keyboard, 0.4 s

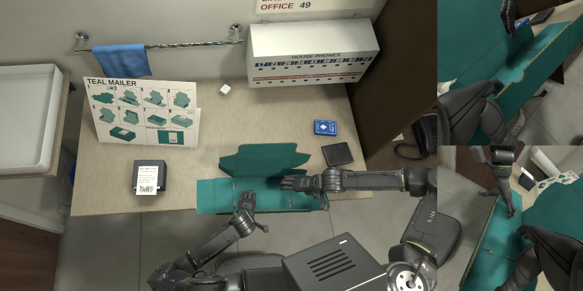R 296 1161 295, 18 98 -6, -92 19 34, 81, tips 13 -32 89, 17 110 90, 4 110 91, -11 111 87, -26 105 70. L 119 1247 243, 11 99 -10, -17 -9 -98, 81, tips 13 31 89, 17 -110 90, 3 -115 88, -10 -111 88, -26 -105 71. Base. Camera 2052, -1 92 39, 100 1 0

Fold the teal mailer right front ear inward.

R> d54 f1 s69 e8 L> middle 0 4 0
